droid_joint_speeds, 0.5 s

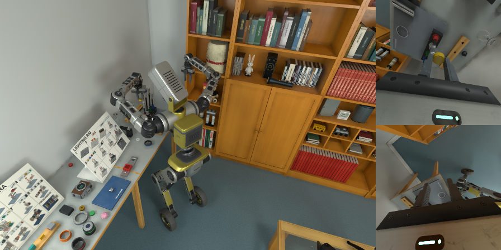R joints 125 62 -108 77 -78 107 89, 451 -430 312, 0 0 -100, -96 -26 0, 42. L joints 111 14 -99 73 -72 83 13, 516 13 260, 12 -12 -99, 71 71 0, 27. Torso joints 324. Base. Camera -900 742 1227, 59 -52 -62, -64 -77 3

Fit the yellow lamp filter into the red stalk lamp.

[0.00, 0.00, 0.00, 0.00, 0.00, 0.00, 0.00, 0.62, -0.05, -0.14, -0.09, -0.09, 0.00, -0.11, 0.05, 1.00, 0.000, 0.000, 0.000, 0.000]
